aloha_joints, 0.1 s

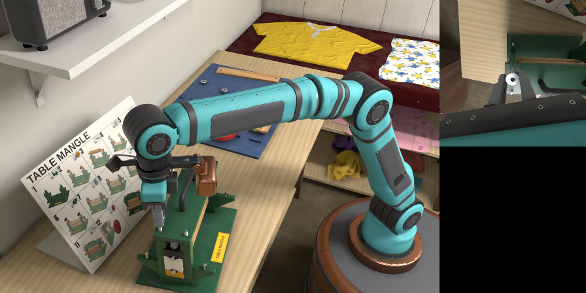R joints -47 26 60 0 94 -154, 632 624 235, 0 0 -100, 37 -93 0, 24. Base. Camera 299 1205 934, 25 -75 -61, -94 -33 1
[-0.828, 0.449, 1.043, 0.004, 1.646, -2.695, 0.22, 0.000, 0.000, 0.000]

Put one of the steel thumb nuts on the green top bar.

[-0.829, 0.445, 1.080, 0.004, 1.613, -2.695, 0.12, 0.000, 0.000, 0.000]
